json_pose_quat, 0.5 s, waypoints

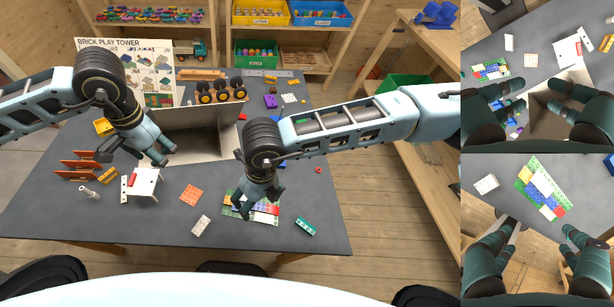R 300 -50 991, -8 -7 -99, 59 -80 1, 75, tips 18 -46 131, 19 46 131, -19 45 131, -19 -46 131. L 364 210 1071, 0 -3 -100, 38 92 -3, 27, tips 19 20 109, 19 -23 110, -19 -24 110, -19 23 110. Base. Head 4 56. Camera 125 6 1466, 56 4 -83, 7 -100 0
{"right": {"position": [0.300, -0.050, 0.991], "rotation": [0.023, 0.948, 0.312, -0.051], "gripper": 0.075, "thumb": [0.018, -0.046, 0.131], "index": [0.019, 0.046, 0.131], "middle": [-0.019, 0.045, 0.131], "ring": [-0.019, -0.046, 0.131]}, "left": {"position": [0.364, 0.210, 1.071], "rotation": [0.005, 0.195, 0.981, -0.014], "gripper": 0.027, "thumb": [0.019, 0.020, 0.109], "index": [0.019, -0.023, 0.110], "middle": [-0.019, -0.024, 0.110], "ring": [-0.019, 0.023, 0.110]}, "base": [0.000, 0.000, 0.000], "head": [0.072, 0.978]}

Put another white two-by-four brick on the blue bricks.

{"right": {"position": [0.265, 0.080, 0.894], "rotation": [0.023, 0.873, 0.485, -0.039], "middle": [-0.019, 0.046, 0.131]}, "left": {"position": [0.363, 0.291, 1.132], "rotation": [0.004, -0.009, 1.000, -0.012], "gripper": 0.021, "thumb": [0.019, 0.019, 0.109], "index": [0.019, -0.019, 0.109], "middle": [-0.019, -0.019, 0.109], "ring": [-0.019, 0.019, 0.109]}}
